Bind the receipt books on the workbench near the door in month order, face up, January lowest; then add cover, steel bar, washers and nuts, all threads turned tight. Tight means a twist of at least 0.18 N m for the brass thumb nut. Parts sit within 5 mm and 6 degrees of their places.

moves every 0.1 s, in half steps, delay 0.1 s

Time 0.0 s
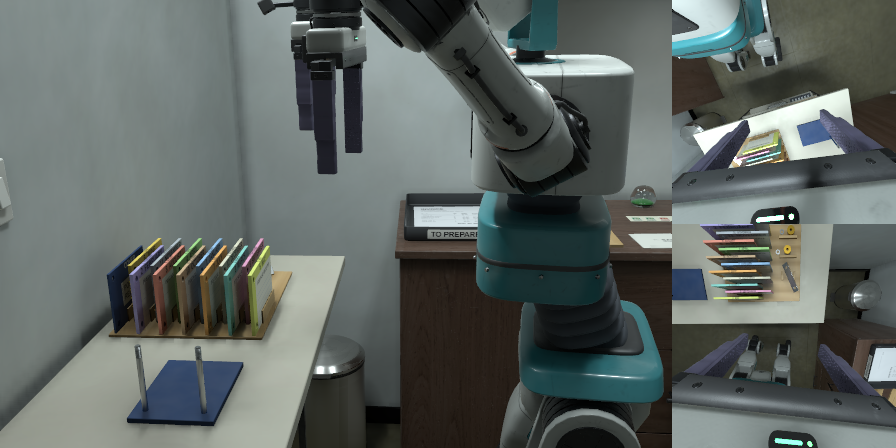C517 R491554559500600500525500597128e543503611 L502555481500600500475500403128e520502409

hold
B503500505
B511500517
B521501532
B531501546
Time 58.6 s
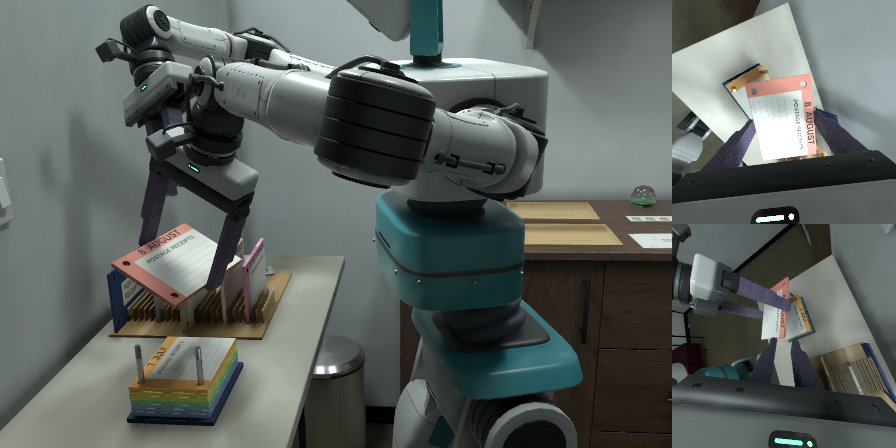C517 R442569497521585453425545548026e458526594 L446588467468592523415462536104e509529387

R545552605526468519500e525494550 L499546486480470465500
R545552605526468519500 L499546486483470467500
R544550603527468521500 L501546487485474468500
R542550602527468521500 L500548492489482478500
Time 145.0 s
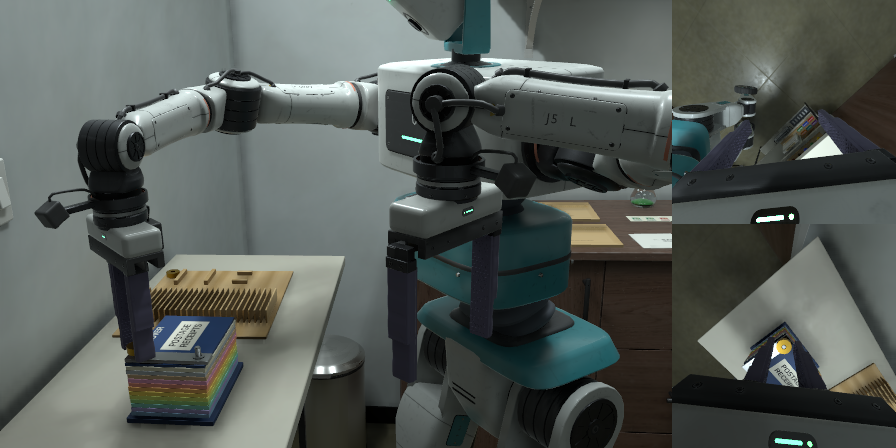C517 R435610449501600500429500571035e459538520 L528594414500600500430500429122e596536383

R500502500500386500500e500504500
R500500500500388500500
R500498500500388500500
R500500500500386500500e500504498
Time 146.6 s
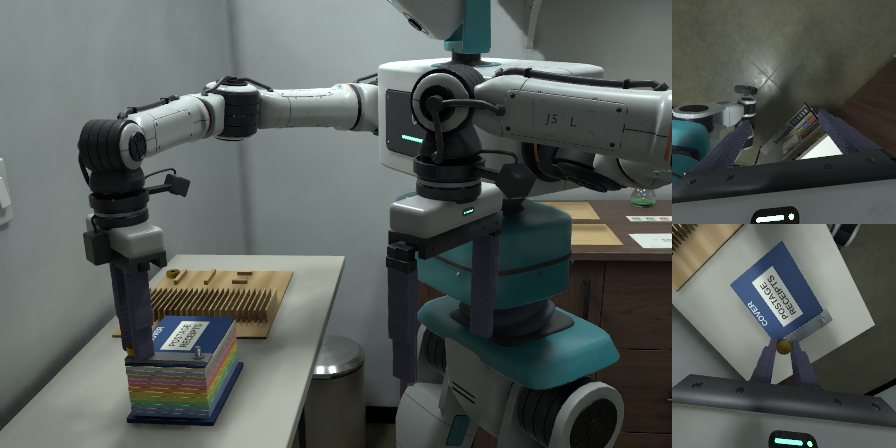C517 R434609449500600500565500424025e458542520 L528595414500600500430500429122e596536383

R500500500500564500494e500496498
R500500500500600500500
R500500500500612500500e502492500
R500500500500612500500
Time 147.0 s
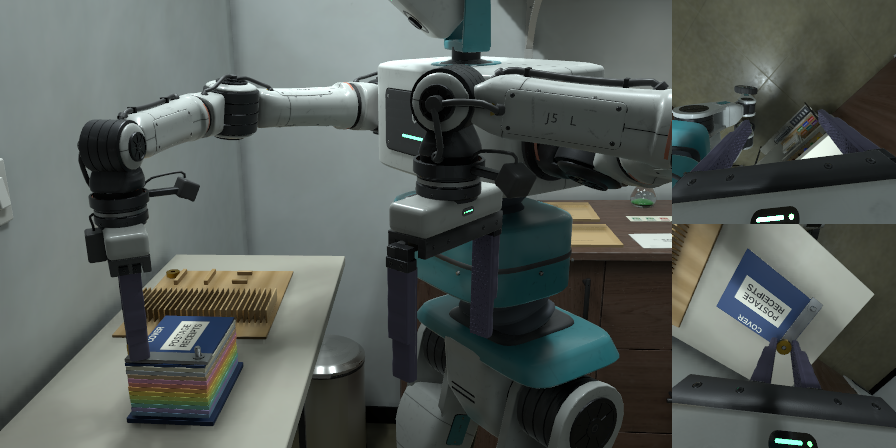C517 R435609449500600500526500404025e458541520 L528595414500600500430500429122e596536383

R500500502500614500500
R500500502500614500500
R500500502500614500500e500492500
R500500502500614500500
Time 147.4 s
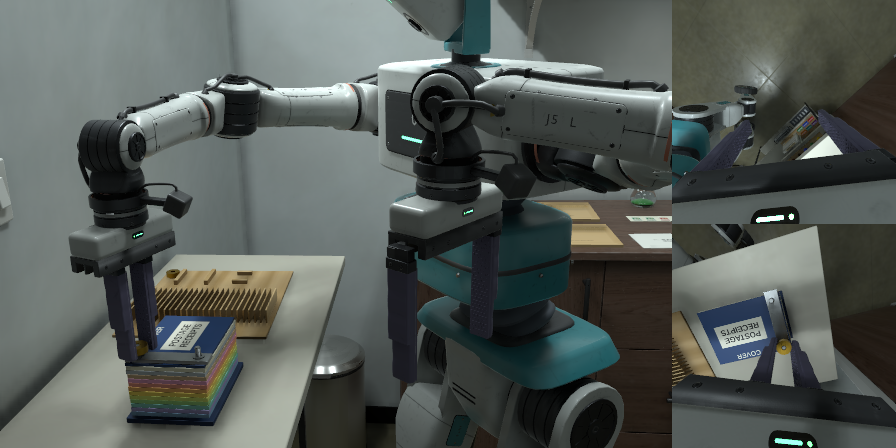C517 R435610449500600500452500412025e458541520 L528595414500600500430500429122e596536383

R500500502500614500500
R500500502500614500500e500496500
R500500502500614500500
R502500502500612500500
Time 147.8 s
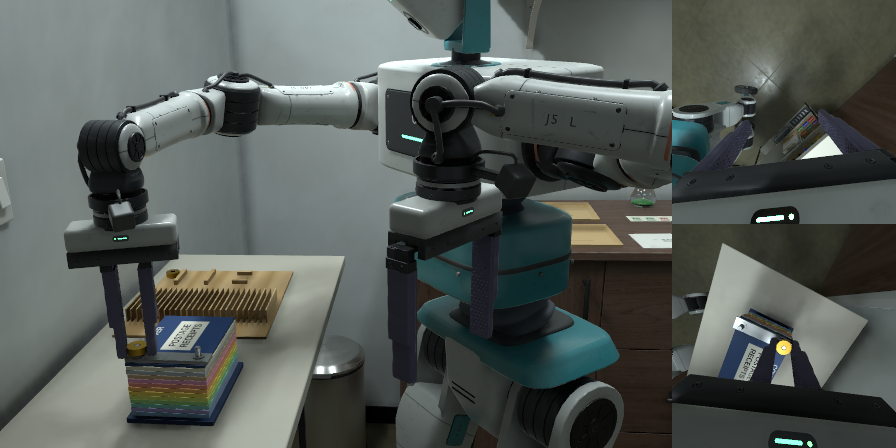C517 R434610449500600500400500491025e459539520 L528595414500600500430500429122e596536383

R502500502500612500500e500492500
R502500502500614498500
R502500502500614498500
R502500502500614498500e502492500
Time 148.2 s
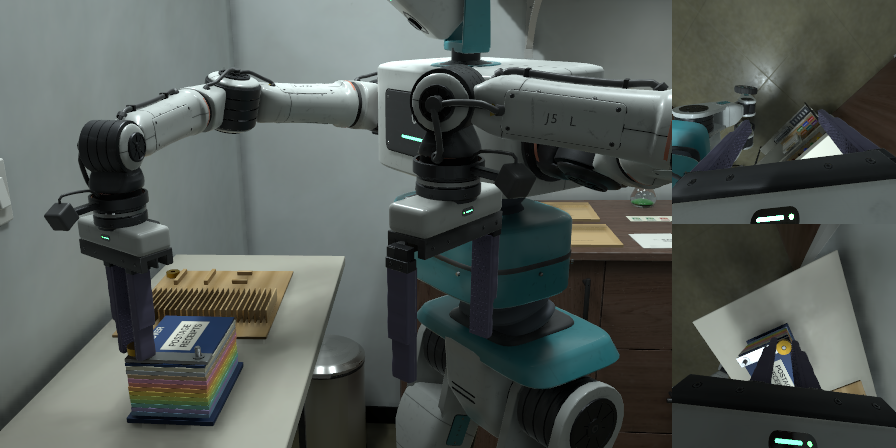C517 R434610449500600500429500571025e459538520 L528595414500600500430500429122e596536383

R502500502500614498500
R502500502500614500500
R502500502500614500500
R502500500500614498500e504490499
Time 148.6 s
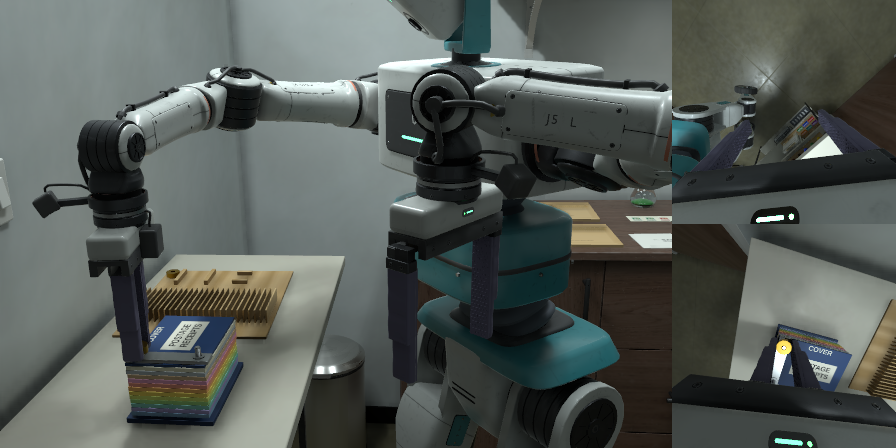C517 R434610449500600500509500600025e459537520 L528595414500600500430500429122e596536383

R502500500500612498500
R502500500500612500500
R502500500500614500500
R502500500500596500500e502492498
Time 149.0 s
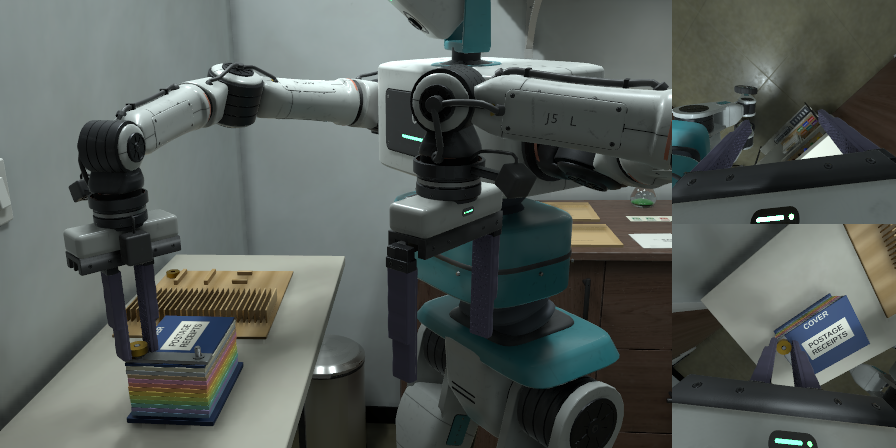C517 R434610449500600500575500566025e459536520 L528595414500600500430500429122e596536383

R502500500500550500500
R502500500500514500500
hold
hold
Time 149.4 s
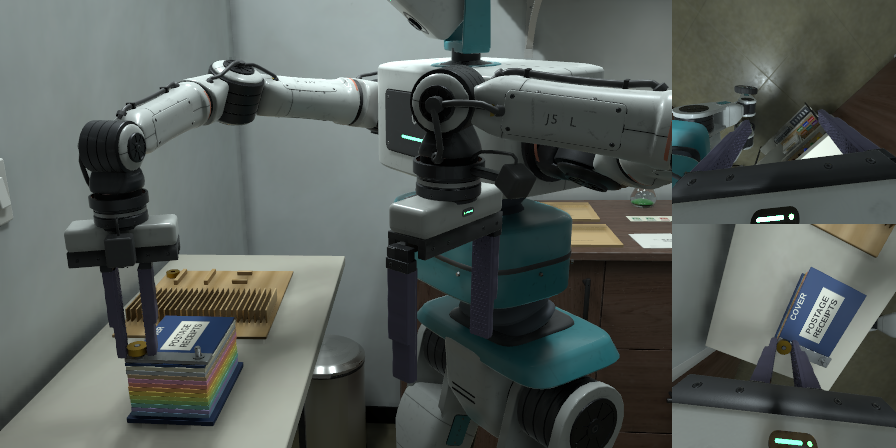C517 R434610449500600500599500516025e460535520 L528595414500600500430500429122e596536383

R500500500500500500510
hold
hold
hold
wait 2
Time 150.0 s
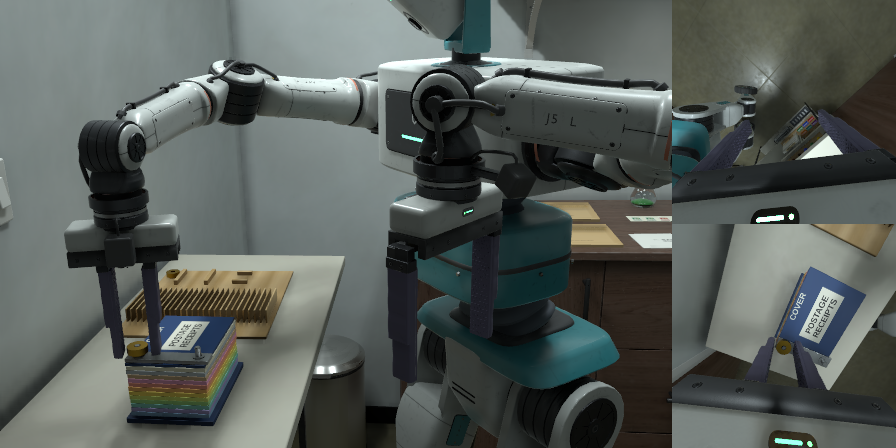C517 R434610449500600500599500515035e460535520 L528595414500600500430500429122e596536383

R500500500500480500500
R500500500500436500500
R500500500500402500500
R500498500500390500500e500500500
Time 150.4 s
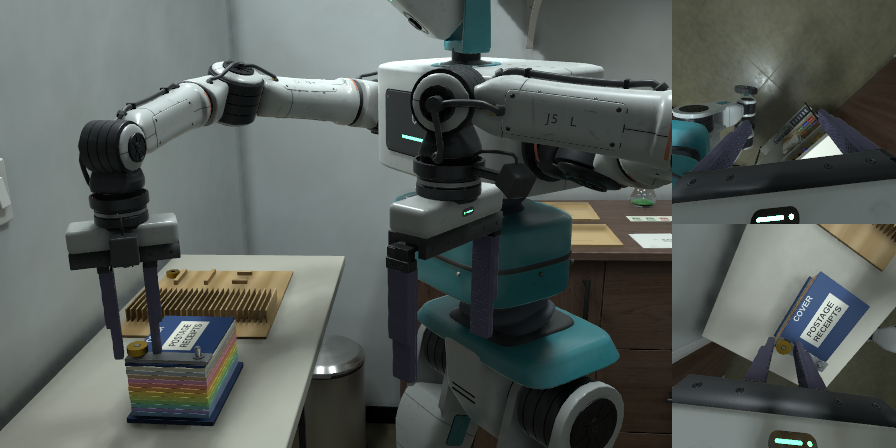C517 R434610449500600500593500538035e459536520 L528595414500600500430500429122e596536383

R500498500500386500500
R500498500500386500500
R500500500500388500500
R500500500500388500500e500502500
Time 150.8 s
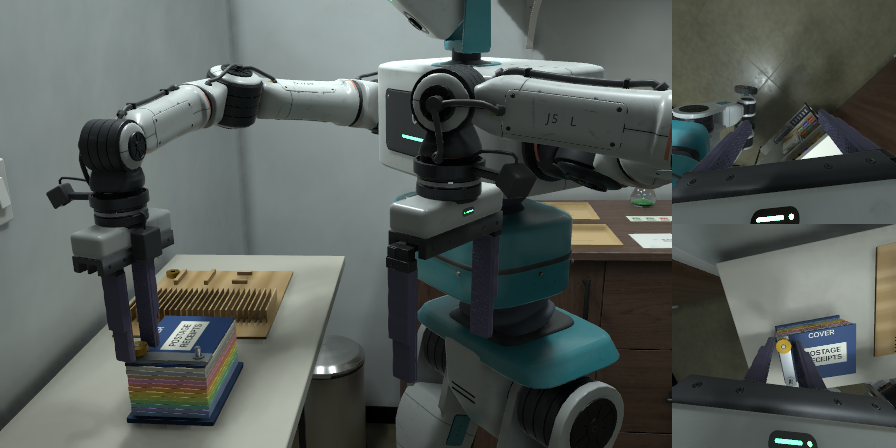C517 R434609449500600500532500595035e459537520 L528595414500600500430500429122e596536383

R500500500500386500500
R500500500500386500500
R500502502500388500500e498504498
R500500500500388500500
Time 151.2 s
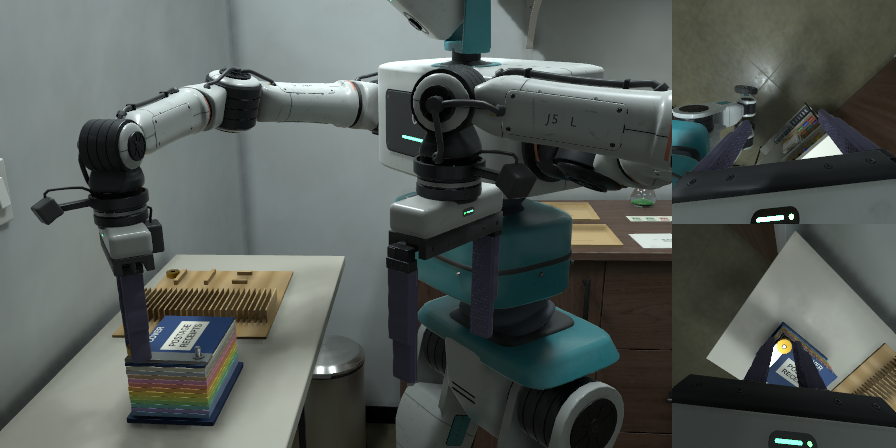C517 R435609449500600500457501590035e459538520 L528595414500600500430500429122e596536383

R500498500500386500500
R500500500500386500500
R500502500500388502500e500498502
R500500500500388502500
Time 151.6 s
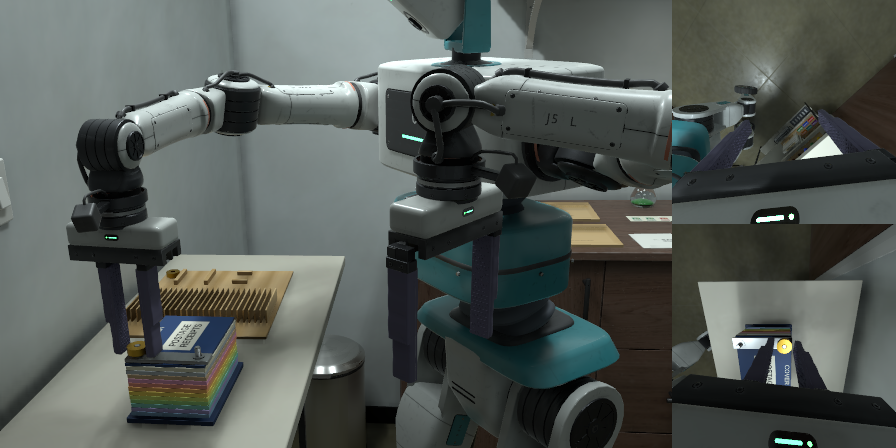C517 R434609449501600500401501515035e458540520 L528595414500600500430500429122e596536383

R500498500500386500500
R500500500500386500500
R500500500500388500500e500500500
R500500500500388500500
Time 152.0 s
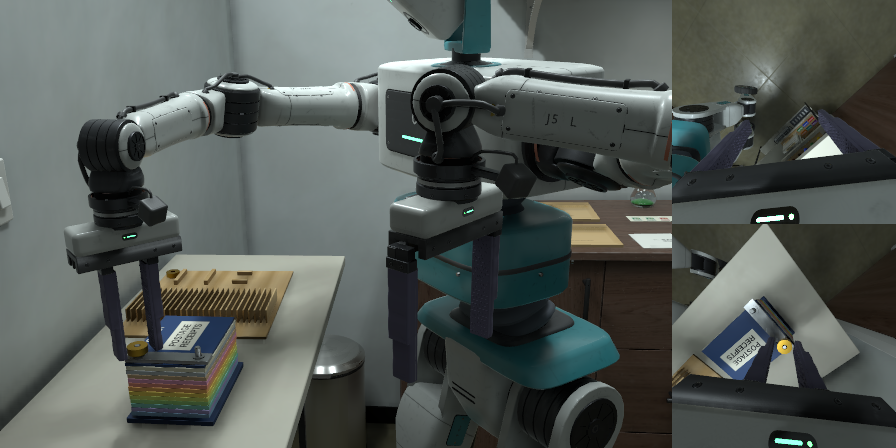C517 R435609449500600500425500434035e458541520 L528595414500600500430500429122e596536383

R500500500500386500500
R500502500500386500500e500502502
R500502500500388500500
R500500500500388500500
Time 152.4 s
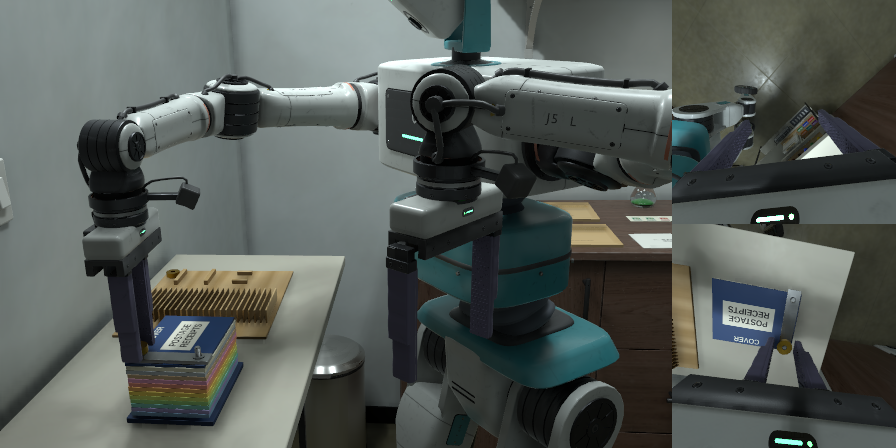C517 R435610449500600500503500400035e458541520 L528595414500600500430500429122e596536383

R500500500500404500485
R498498500500448500500
R500500500
hold
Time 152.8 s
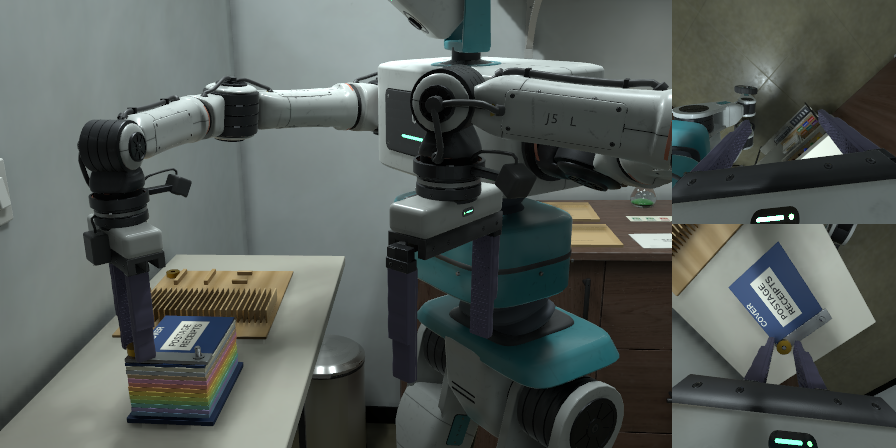C517 R435609449500600501562500421035e458542520 L528595414500600500430500429122e596536383

hold
hold
R500500500500518500494e502490502
R500500500500562500500
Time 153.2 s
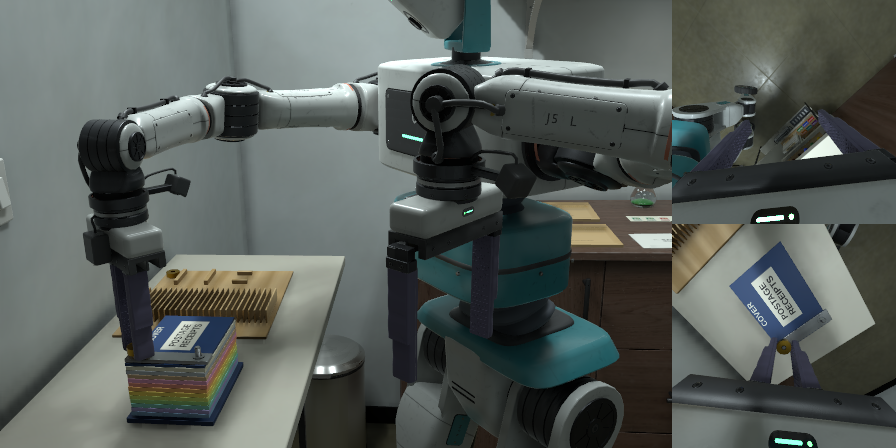C517 R435609449500600500562500421025e458542520 L528595414500600500430500429122e596536383

R500500500500600500500
R500500500500612500500
R500500500500612500500e500496500
R500500502500614500500
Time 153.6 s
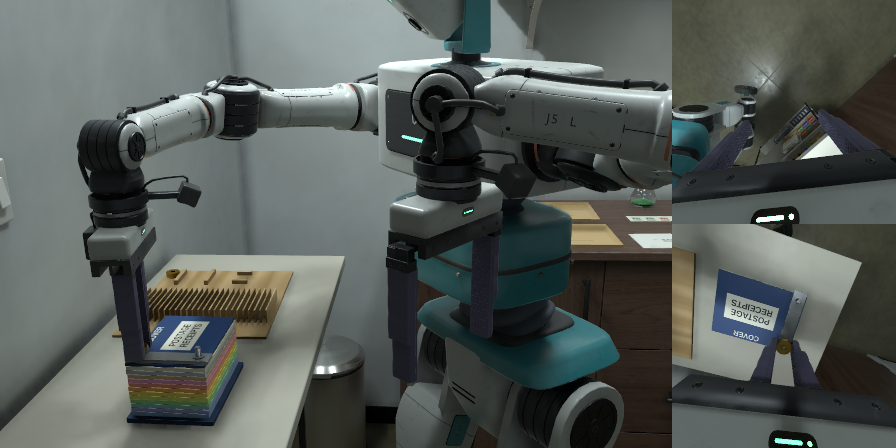C517 R435609449500600500493500400025e458541520 L528595414500600500430500429122e596536383

R500500502500614500500
R500500502500612500500e500494500
R500500502500612500500
R500500502502614500500
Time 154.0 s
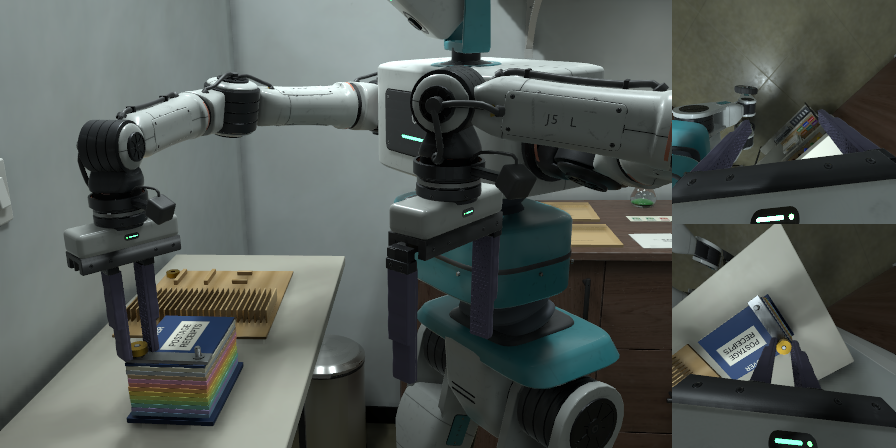C517 R435610449500600500426500433025e458540520 L528595414500600500430500429122e596536383

R500500502502614500500e504492501
R501500504500614500500
R501500504500614500500
R501500504502614498500
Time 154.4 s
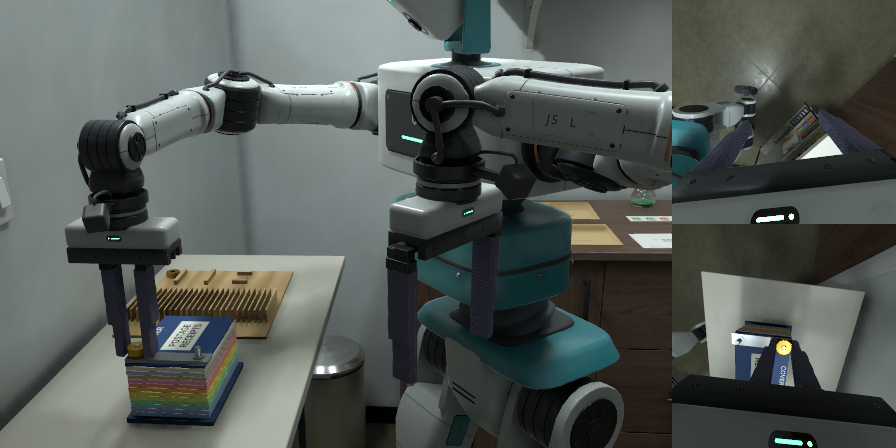C517 R434610449500600499401500513025e458539521 L528595414500600500430500429122e596536383

R502500502502614498500e505496493
R502500502500612498500
R504500503500612500500e500490498
R504500503500614498500
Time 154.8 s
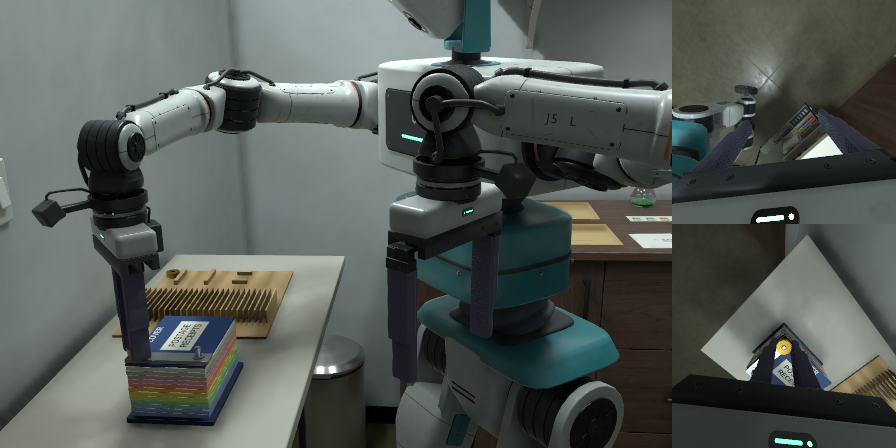C517 R434610449500600500456500590025e459538520 L528595414500600500430500429122e596536383

R504500503500614498500
R504500503500614498500e502490500
R504500501500614498500
R504500501500614500500
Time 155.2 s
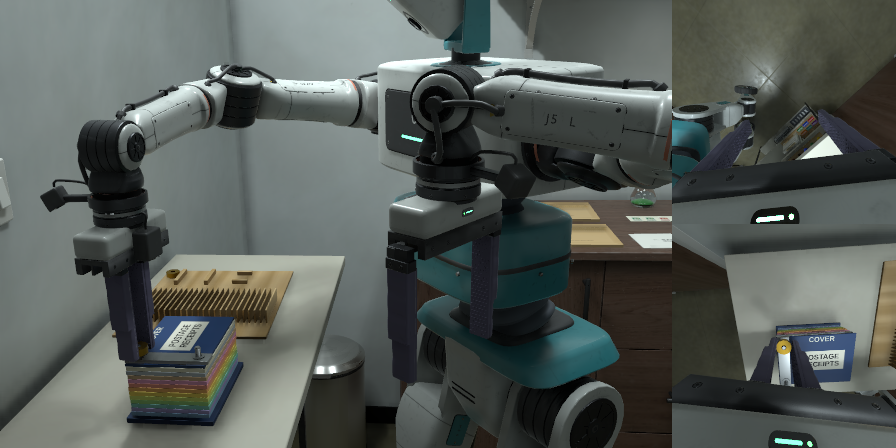C517 R434610449500600500530500595025e459537520 L528595414500600500430500429122e596536383

R502500500500614500500
R502500500500612498500e505490497
R502500500500594500500
R502500500500552500500
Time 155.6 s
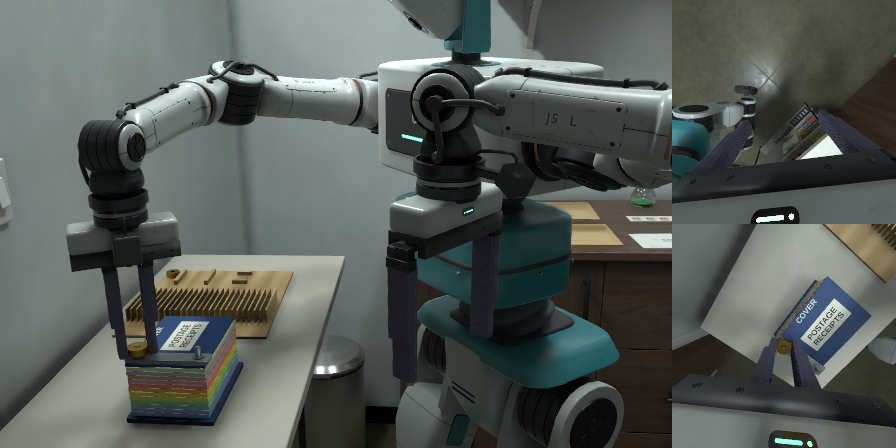C517 R434610449500600500595500530025e459535520 L528595414500600500430500429122e596536383

hold
hold
R502500500500500500510
hold
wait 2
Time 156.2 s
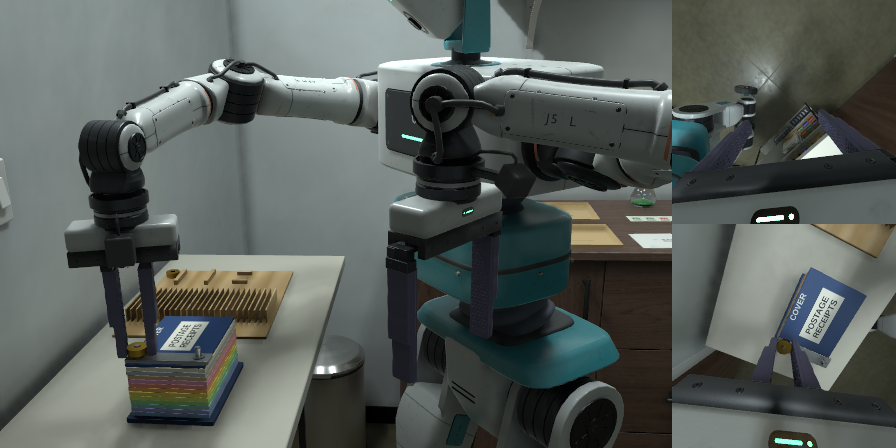C517 R434610449500600500599500517025e460535520 L528595414500600500430500429122e596536383

hold
hold
R498500500500498500500
R498500500500462500500
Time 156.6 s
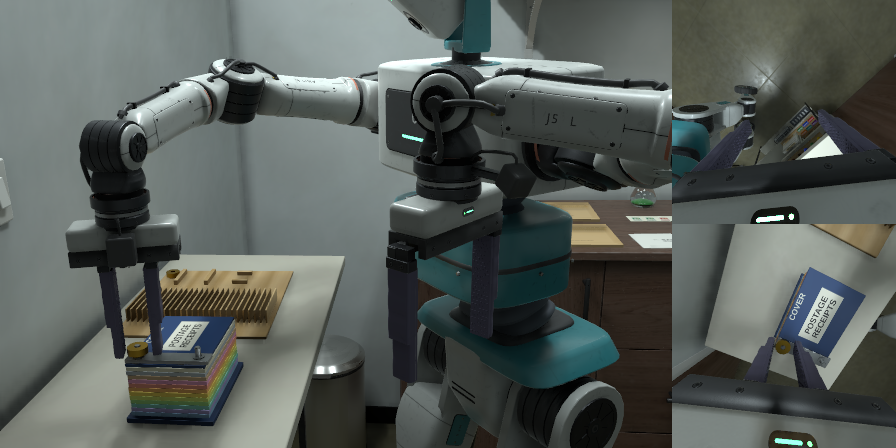C517 R435610449500600500599500517035e460535520 L528595414500600500430500429122e596536383

R500500498500416500500
R500500500500394500500
R500498500500390500500e499502504
R500498500500390500500
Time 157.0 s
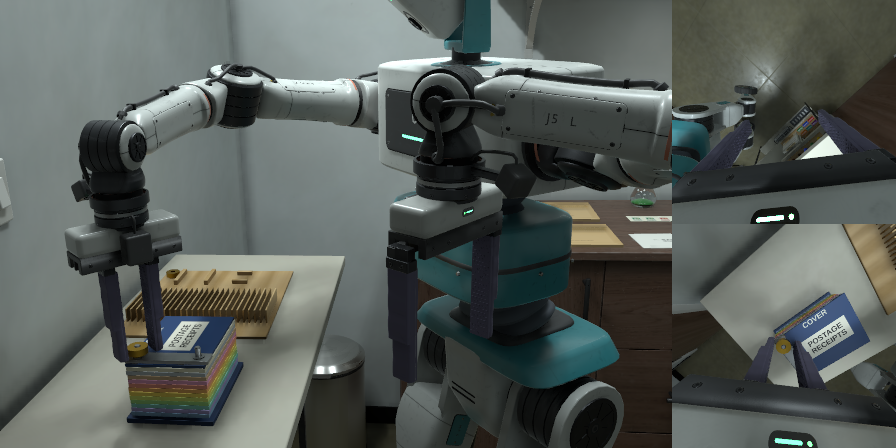C517 R435610449500600500569500572035e459536520 L528595414500600500430500429122e596536383

R500498500500388500500
R500500500500388500500
R500502500500390500500e500502498
R500500500500390500500
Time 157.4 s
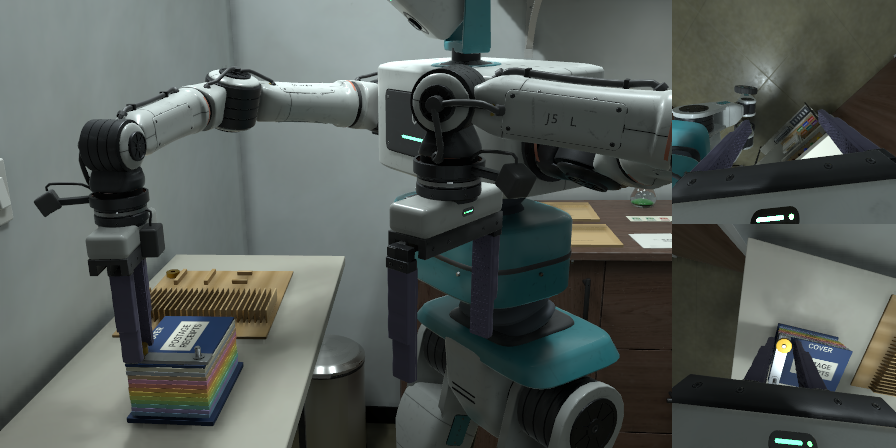C517 R435610449500600500491500600035e459538520 L528595414500600500430500429122e596536383

R500498500500388500500
R500500502500388500500
R498500500500390500500e502500500
R500500500500390500500
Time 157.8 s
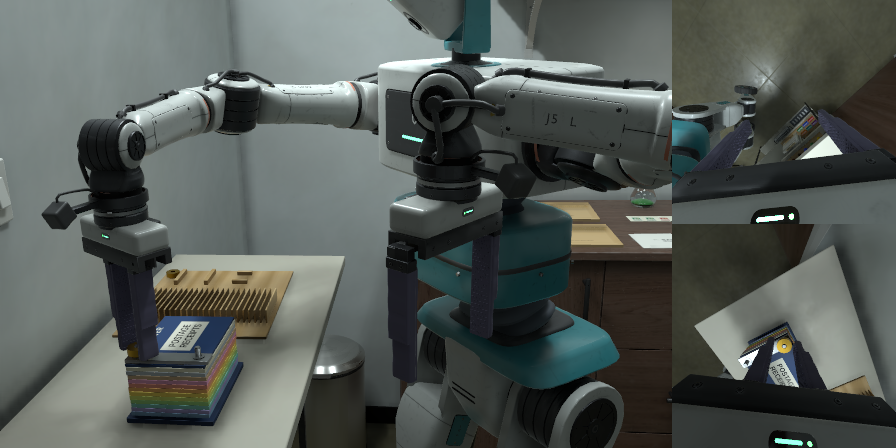C517 R435609449501600500419501558035e458539521 L528595414500600500430500429122e596536383

R500500500500388502500
R500502500500388500500
R500500500500390500500e500502498
R500500500500390500500
